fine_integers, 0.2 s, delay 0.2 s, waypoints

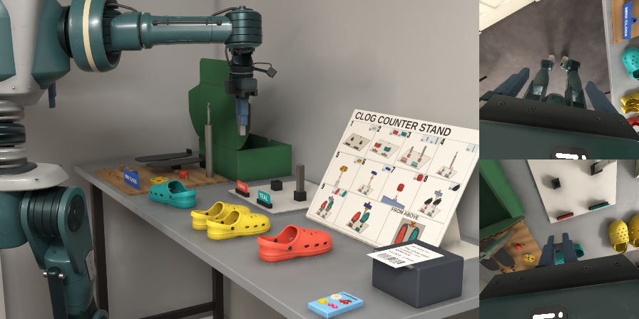R 395 -505 1015, 1 1 -100, -88 -47 -1, 15. L 271 50 1077, 0 0 -100, 0 -100 0, 110. Base. Camera -1433 -673 1294, 97 9 -21, 9 -100 -1
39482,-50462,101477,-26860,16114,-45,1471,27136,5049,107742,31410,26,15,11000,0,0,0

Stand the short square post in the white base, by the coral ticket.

39504,-50415,101482,-26923,16000,-43,20,27145,5064,107737,31414,27,13,11000,-2636,-6033,469
